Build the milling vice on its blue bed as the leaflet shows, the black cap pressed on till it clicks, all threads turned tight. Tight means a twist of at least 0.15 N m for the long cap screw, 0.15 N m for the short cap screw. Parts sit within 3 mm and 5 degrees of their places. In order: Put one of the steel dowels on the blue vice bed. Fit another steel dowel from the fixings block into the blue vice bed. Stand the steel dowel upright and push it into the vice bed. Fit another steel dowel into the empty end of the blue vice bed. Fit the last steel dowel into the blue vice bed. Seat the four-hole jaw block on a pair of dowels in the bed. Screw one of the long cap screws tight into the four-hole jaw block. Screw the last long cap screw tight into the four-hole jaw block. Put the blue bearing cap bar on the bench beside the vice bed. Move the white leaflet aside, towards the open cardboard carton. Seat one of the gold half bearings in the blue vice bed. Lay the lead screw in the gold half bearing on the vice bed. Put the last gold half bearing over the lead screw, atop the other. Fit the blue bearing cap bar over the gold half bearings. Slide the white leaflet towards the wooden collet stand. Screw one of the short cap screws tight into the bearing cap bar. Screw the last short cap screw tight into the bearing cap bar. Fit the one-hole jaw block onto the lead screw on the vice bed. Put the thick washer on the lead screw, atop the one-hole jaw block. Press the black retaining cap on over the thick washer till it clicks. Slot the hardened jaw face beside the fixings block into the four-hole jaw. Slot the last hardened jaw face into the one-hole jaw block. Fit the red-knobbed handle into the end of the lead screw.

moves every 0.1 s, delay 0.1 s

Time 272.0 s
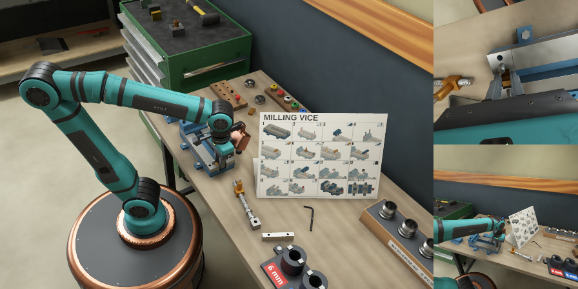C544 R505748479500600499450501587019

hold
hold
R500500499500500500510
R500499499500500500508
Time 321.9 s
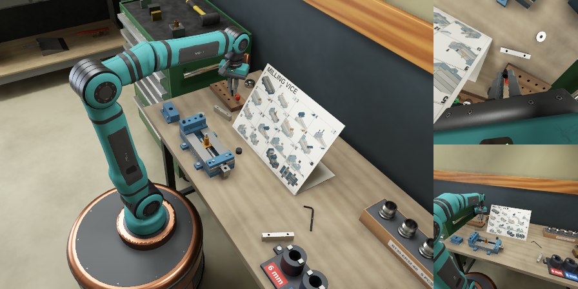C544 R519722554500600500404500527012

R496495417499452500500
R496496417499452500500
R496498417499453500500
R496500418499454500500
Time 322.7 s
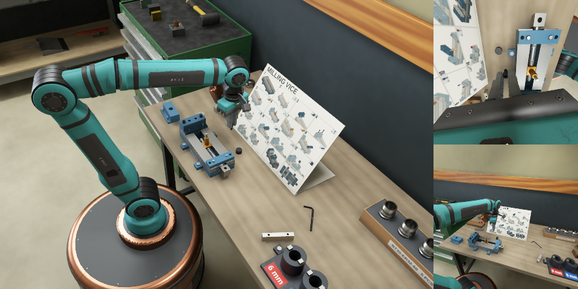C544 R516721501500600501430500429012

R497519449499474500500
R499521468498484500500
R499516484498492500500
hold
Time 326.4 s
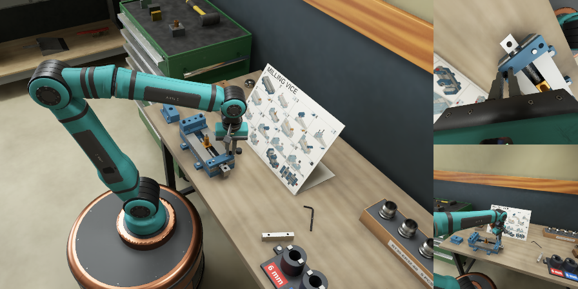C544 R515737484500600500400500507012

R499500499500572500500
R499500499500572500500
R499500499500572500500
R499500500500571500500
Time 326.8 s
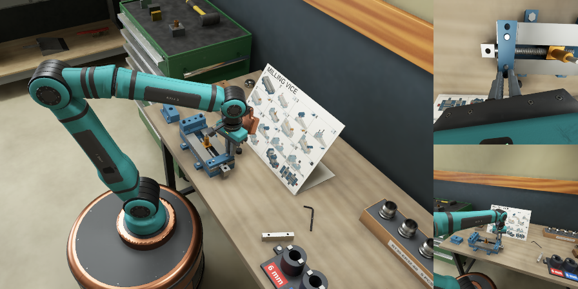C544 R515737484500600500438500578012

R499500500500571500500
R499500500500571500500
R499500500500572500500
R499500500500572500500
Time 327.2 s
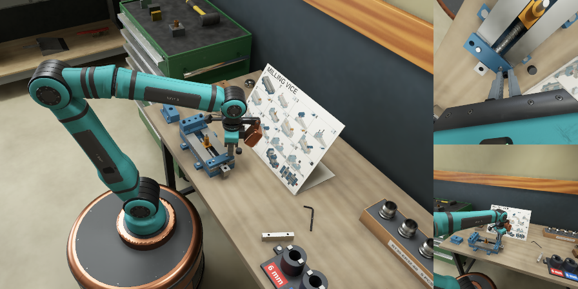C544 R515737484500600500515500599012

R499500500500572500500
R499500500500571501500
R499499500500571501500
R499499500500571500500
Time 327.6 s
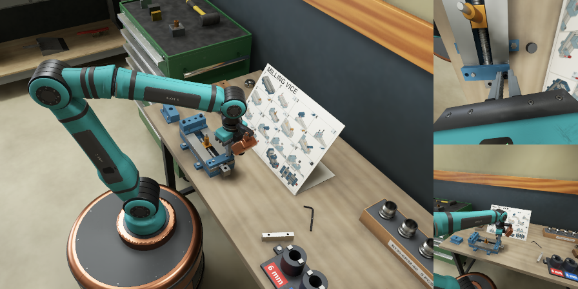C544 R515737484500600500583500556012

R499499500500571500500
R499499500500571500500
R499499500500572500500
R499499500500572500500
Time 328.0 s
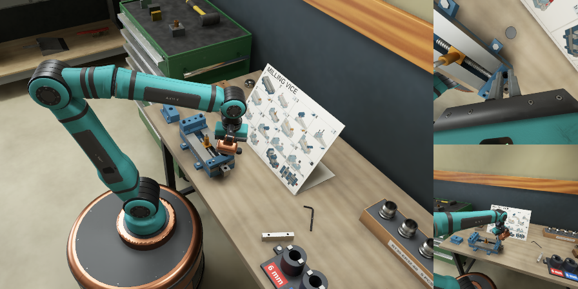C544 R515738484500600500598500478012

R499499500500570500500
R499499500500553500500
hold
R499499500501512500500
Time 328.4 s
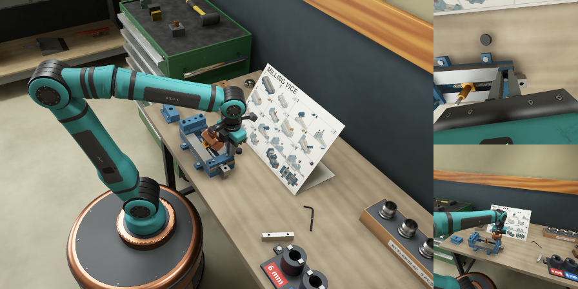C544 R515738484500600500558500419012

hold
hold
hold
R499499500500497500510
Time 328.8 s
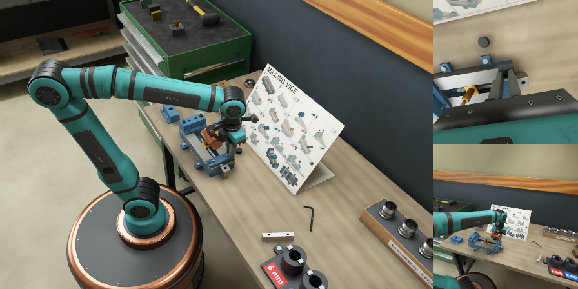C544 R515738484500600500553500415012

R499499500500490500507
R499498500500471500500
R499498500500451500500
R499498500500437500500
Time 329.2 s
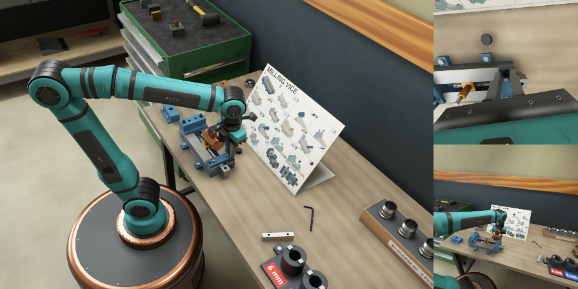C544 R515737484500600500568500427019

R499498499500431500500
R499498499500429500500
R499498499500429500500
R499498500500429500500
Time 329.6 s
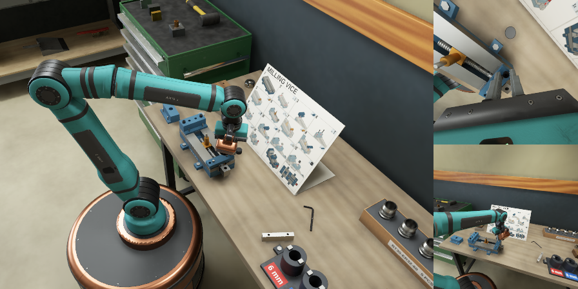C544 R515737484500600500600500496019

R499498500500429500500
R499498500500428500500
R499499499500428500500
R499499499500429500500
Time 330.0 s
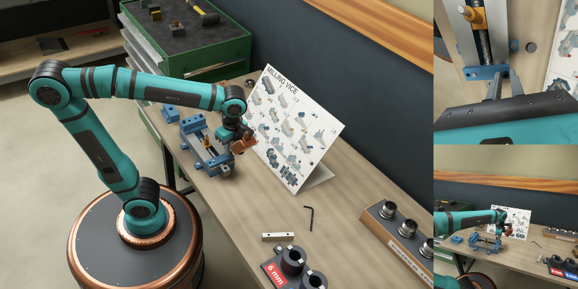C544 R515737484499600500571501571019

R499499499501429500500
R500499500501429500500
R500499500501428500500
R500499500500428500500
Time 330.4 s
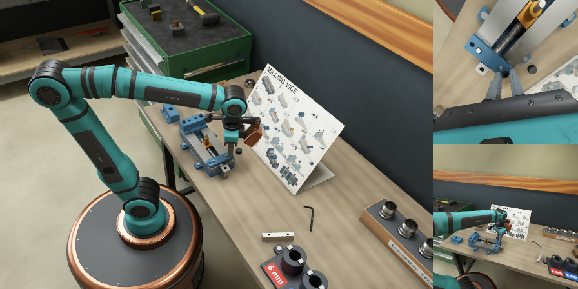C544 R515737484499600500497500600019

R499499499500429500500
R499499499500429500500
R499499499501429500500
R499499499501429500500
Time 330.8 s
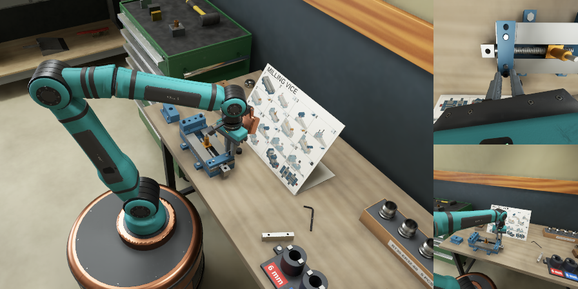C544 R515737484500600499424500565019

R499499499500429500500
R499499500500428500500
R499499500500428500500
R499499500500428500500
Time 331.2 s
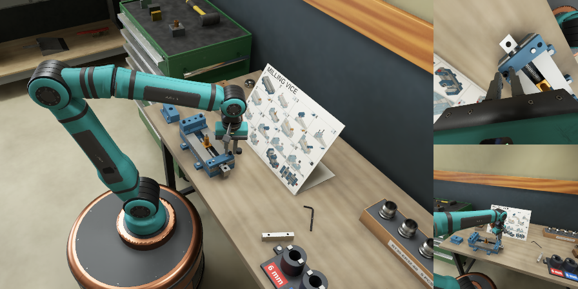C544 R515737484500600499401500489019

R499499499500429500500
R499499499500430500500
R500499500500447500500
hold
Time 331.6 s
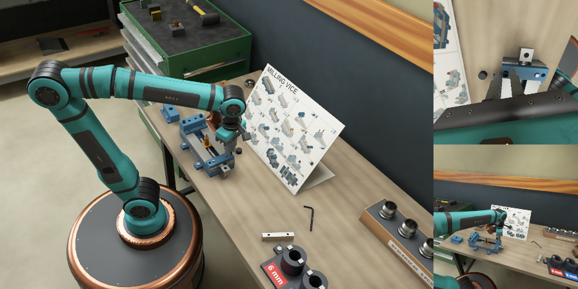C544 R515737484501600500440500420019

R500499500500488500500
hold
hold
hold
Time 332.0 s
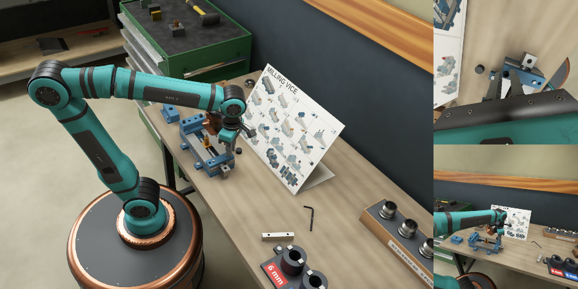C544 R515737484501600500455500411019

R499499500500504500482
R499499500500510500500
R499499500500529500500
R499499500500549500500
R499499500500563500500
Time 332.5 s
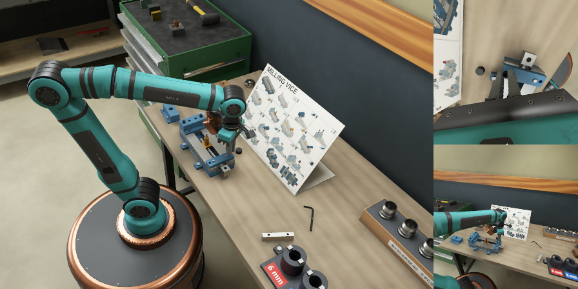C544 R515737484501600500445500417011

R499499500500569500500
R499499500500571500500
R499499500500571500500
R499500500500571499500
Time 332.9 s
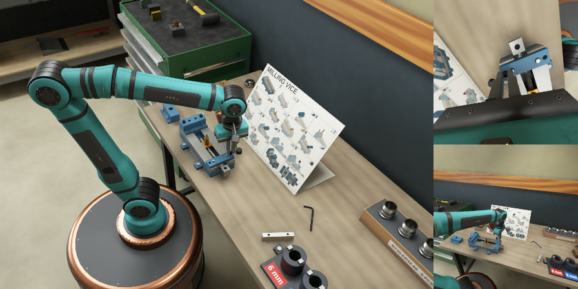C544 R515737484500600499403500477011

R499500500500571499500
R499499500500572499500
R499499500500572499500
R499499500500572499500
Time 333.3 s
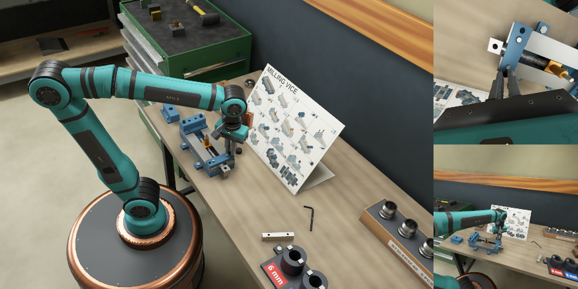C544 R515737484500600499417500556011

R499499500500571499500
R499499500500571500500
R499499500500571500500
R499499500500571500500
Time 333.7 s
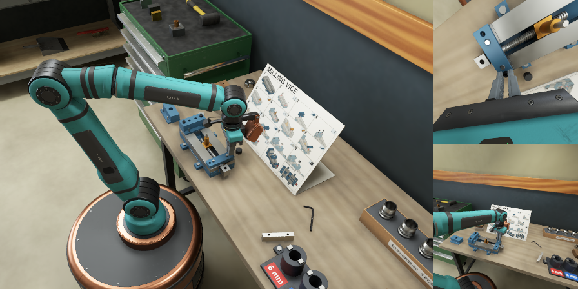C544 R515737484500600500484500599011

R499499500500571500500
R499499500500572500500
R499499500500572500500
R499499500500572500500
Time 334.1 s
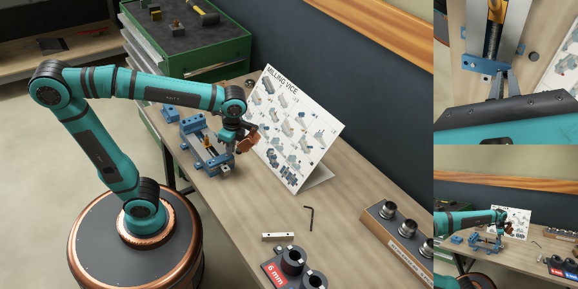C544 R515737484499600500562500579011

R499499500500571500500
R499499500500571500500
R499499500500571500500
R499499500500571500500
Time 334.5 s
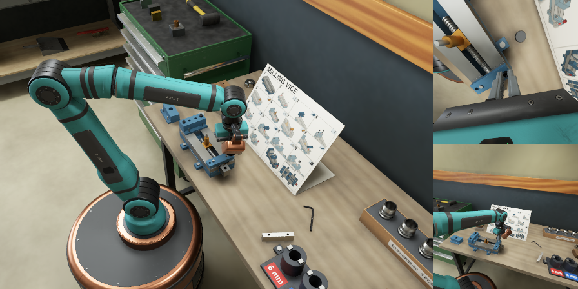C544 R515737484500600501600500508011

R499499500500571500500
R499499500500570500500
R499499500500553500500
R499499500500531500500
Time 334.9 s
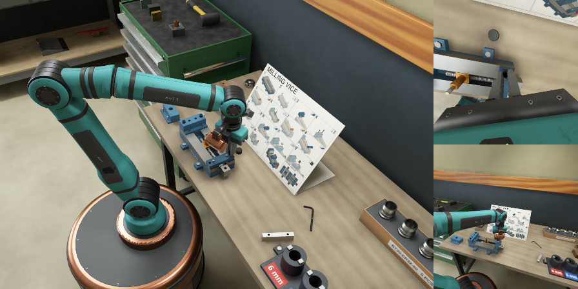C544 R515737484501600500574500433011

hold
hold
hold
hold
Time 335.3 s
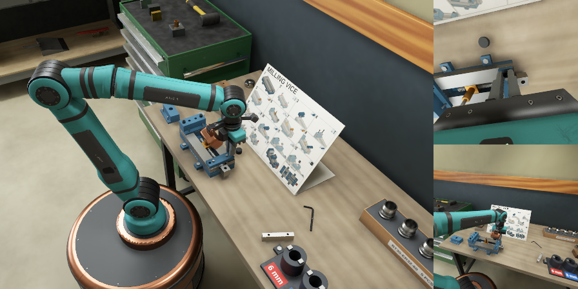C544 R515737484501600500553500415011

R499499500500497500510
R499499500500490500508
R499499500500471500500
R499499499500451500500
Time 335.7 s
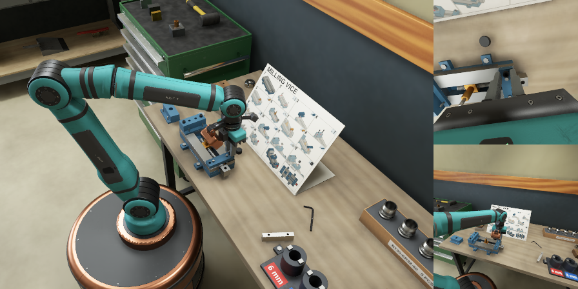C544 R515737484500600500559500419019

R499499499500437500500
R499499499500431500500
R499499500500429500500
R499499500500429500500
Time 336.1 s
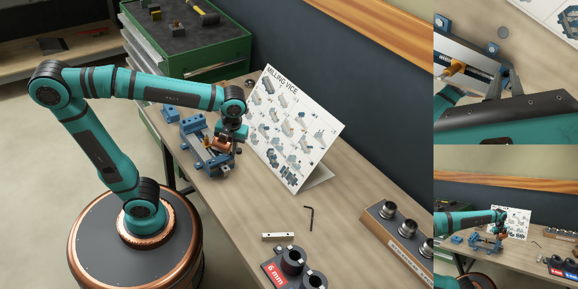C544 R515737484500600500597500476019

R499499500500429500500
R499500499500429500500
R499500499500429500500
R499499499500428500500
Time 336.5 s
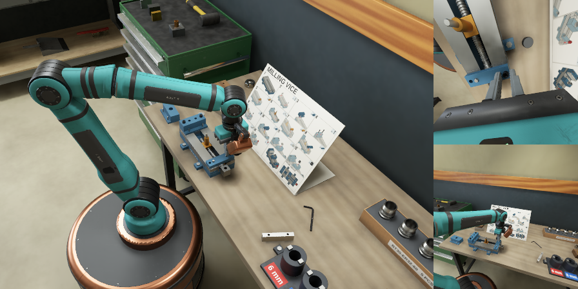C544 R515737484499600500584500554019

R499499500500428500500
R499499500500428500500
R499499500500429500500
R499499499501429500500
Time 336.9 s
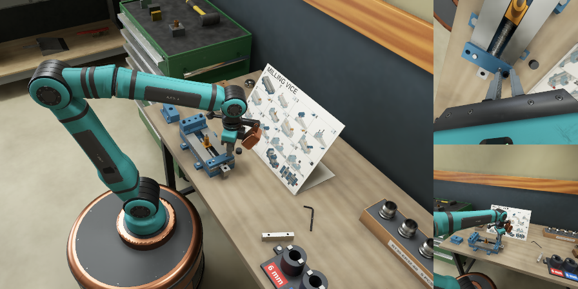C544 R515737484499600499517501599019

R499499499501429500500
R499499499501429500500
R499499499500429500500
R499499499500429500500
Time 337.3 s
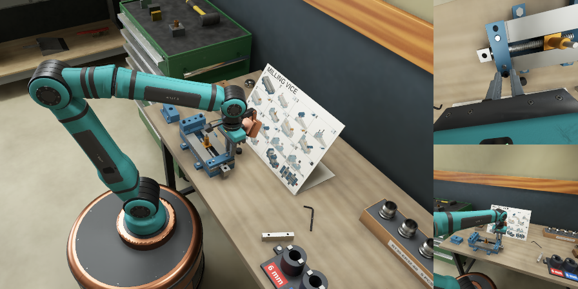C544 R515737484500600500439500580019

R500499500500428500500
R500499500500428500500
R500499500500428500500
R499499499500429500500
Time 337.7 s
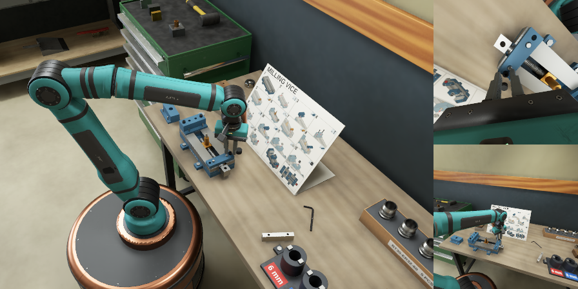C544 R515737484500600499400500509019

R499499499500429500500
R499499499500429500500
R499499500500430500500
R499499500500447501500
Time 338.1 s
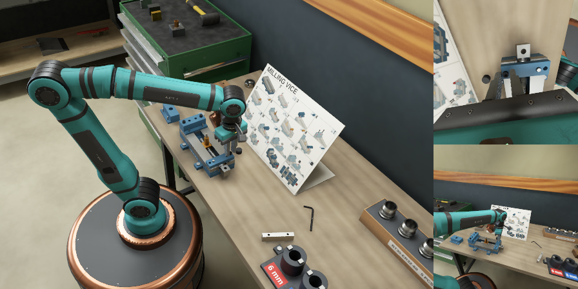C544 R515737484501600500425500434019

R499499500500469501500
hold
hold
hold
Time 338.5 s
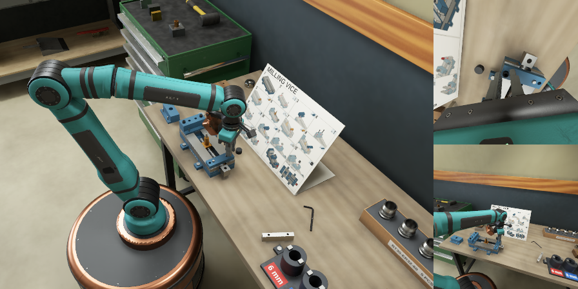C544 R515737484500600500455500411019

hold
R499499500500504500482
R499499500500510500500
R499499499500529499500
R500499499500548499500
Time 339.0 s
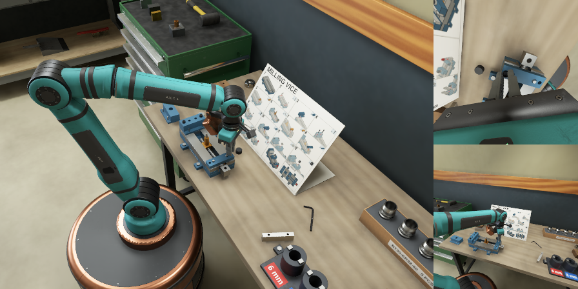C544 R515737484500600500451500413011

R500500499500563500500
R499500499500569500500
R499500499500571500500
R499500499500572499500
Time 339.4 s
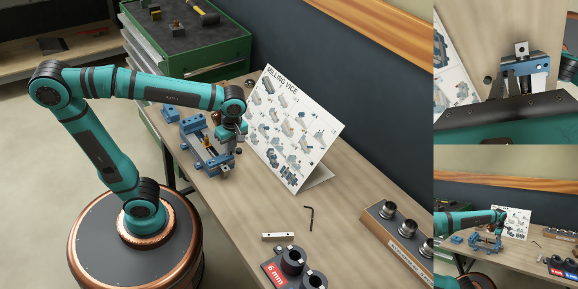C544 R515737484500600500410500457011

R499500499500572500500
R499500499500571500500
R499500499500571500500
R499499499499571500500
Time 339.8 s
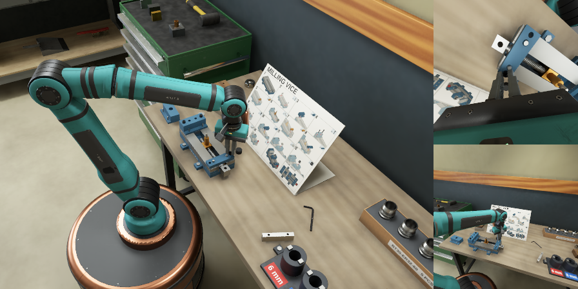C544 R515737484500600500407500538011

R499499499499572500500
R499499499499572500500
R499499499500571500500
R499499499500571500500
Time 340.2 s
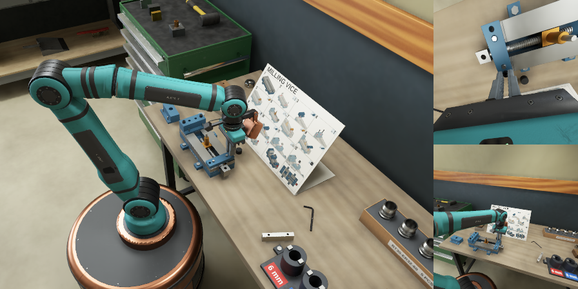C544 R515737484499600500465500594011

R498499500499571500500
R498500500499572500500
R498500500499572500500
R499500500500571500500
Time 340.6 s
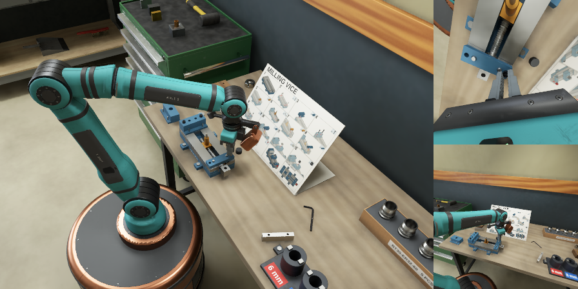C544 R515737484500600500544500590011

R499500500500571500500
R499500500500571500500
R499500500500571500500
R499500500500571500500
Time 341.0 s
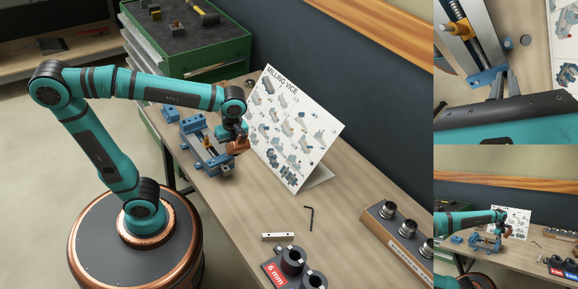C544 R515737484500600500598500518011

R499500500500572500500
R499500500500572500500
R499499500500570500500
R499499500500553500500
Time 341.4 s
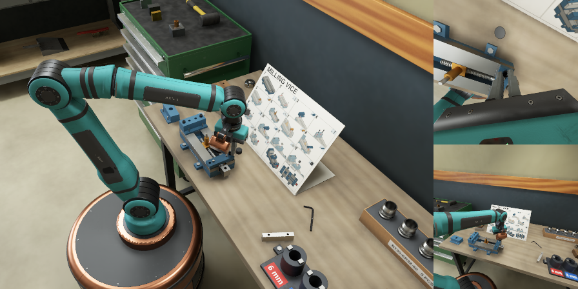C544 R515737484500600500586500449011

hold
R499499500501512500500
hold
hold
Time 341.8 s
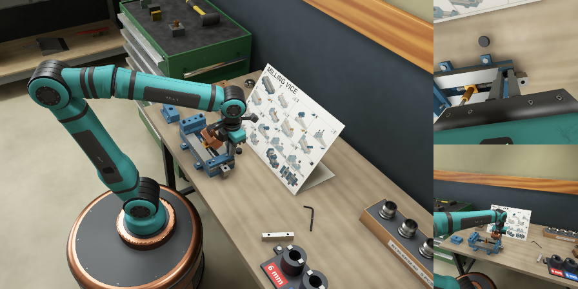C544 R515737484500600500554500416011

R499499500500500500500
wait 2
R499499500500497500510
R499499500500490500508
R499499500500471500500
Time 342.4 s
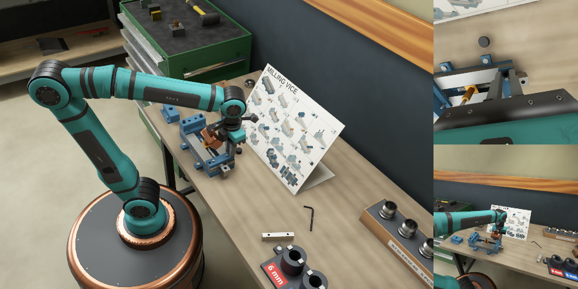C544 R515737484500600500555500416021

R500499500500451500500
R500499500500437500500
R499499500500431500500
R499499499500429500500
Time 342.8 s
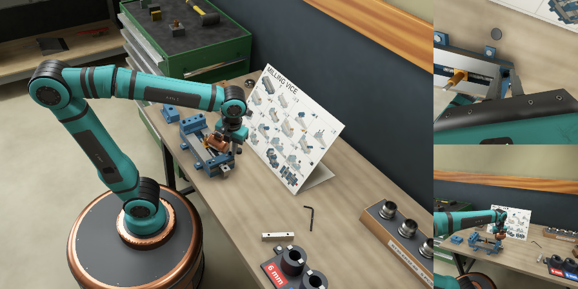C544 R515737484500600500590500457019

R499499499500429500500
R499499499500429500500
R499500500500429500500
R499500500500428500500
